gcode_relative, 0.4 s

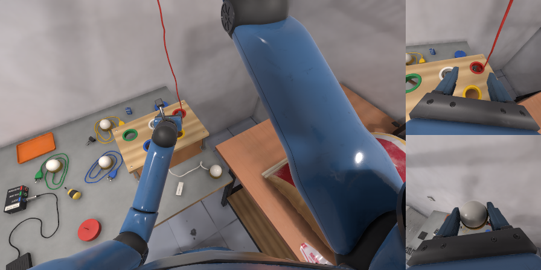R 755 50 1740, 65 61 -45, 69 -72 0, 61. L 650 48 1109, 85 -5 -53, -5 -100 0, 66. Base. Head -8 55. Camera 102 -10 1733, 57 -8 -82, -14 -99 0

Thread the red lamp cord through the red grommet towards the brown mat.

T1 G91 G1 X-0.2 Y0.4 Z10.6 A0.0 B0.0 C0.0 S51.5
